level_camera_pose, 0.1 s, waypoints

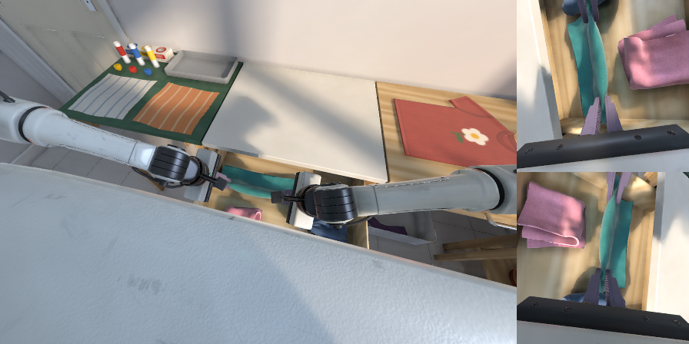R 81 523 205, -20 90 39, 23 -35 91, 12. L -110 523 255, 24 93 29, -24 35 -91, 11. Base. Head 14 60. Camera 1274, 0 87 50, 100 0 0
R520631301480590539523465591012 L473631314524593529476535409011 B500500500 E500500

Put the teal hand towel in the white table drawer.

R519635297480589542523463590004 L472635310524592532477537410006 E499499
